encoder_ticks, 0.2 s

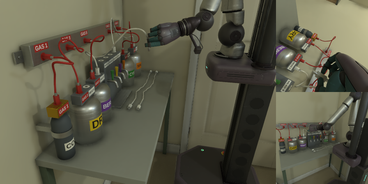R joints -13 8 45 135 48 -47 -114, 415 277 344, 92 -23 -32, 23 97 -3, 4, tips 19 32 108, 19 58 108, 7 45 63, -10 43 56, -22 42 51. Torso joints 698. Base. Camera 250 1084 508, 22 -88 -41, -97 -24 0
1905,2143,2562,3587,2592,1513,756,4,19,32,108,19,58,108,7,45,63,-10,43,56,-22,42,51,698,0,0,2048

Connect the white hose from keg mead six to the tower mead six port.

1960,2106,2520,3577,2501,1551,803,0,20,56,92,23,36,92,7,45,63,-10,44,56,-22,42,51,698,0,0,2048
